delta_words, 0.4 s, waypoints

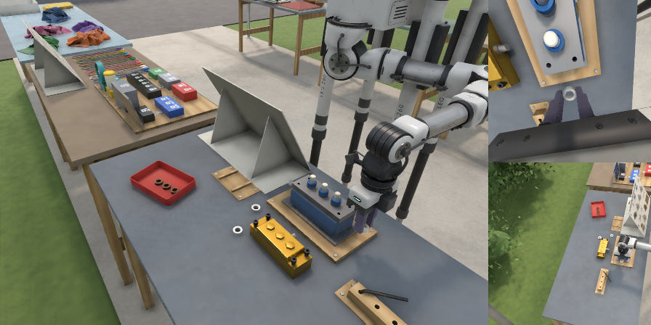R 280 552 530, 0 100 0, 82 0 58, 24. Base. Camera 639, 0 58 82, 100 0 0

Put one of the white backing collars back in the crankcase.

R left 38 up 68 away 55 tipaway 0 close 7 B500500500
